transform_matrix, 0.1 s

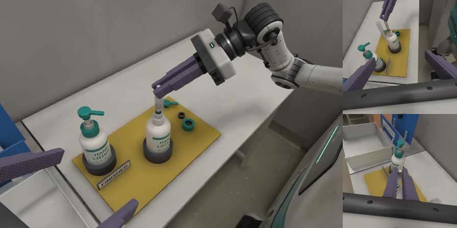R 480 44 273, 46 68 -57, 83 -56 0, 11. L 368 294 323, 19 -75 -63, -98 -20 -5, 128. Base. Camera 196 332 627, 44 -52 -73, -73 -68 5
right matrix: 0.323 0.826 0.462 0.480 0.473 -0.563 0.677 0.044 0.820 0.000 -0.573 0.273; gripper: 0.011
left matrix: 0.087 -0.978 0.187 0.368 -0.626 -0.200 -0.754 0.294 0.775 -0.051 -0.630 0.323; gripper: 0.128
base: 0.000 0.000 0.000

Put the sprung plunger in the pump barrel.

right matrix: 0.322 0.826 0.462 0.480 0.472 -0.564 0.678 0.044 0.820 0.000 -0.572 0.255; gripper: 0.000
left matrix: 0.087 -0.978 0.187 0.368 -0.626 -0.200 -0.753 0.294 0.775 -0.051 -0.630 0.323
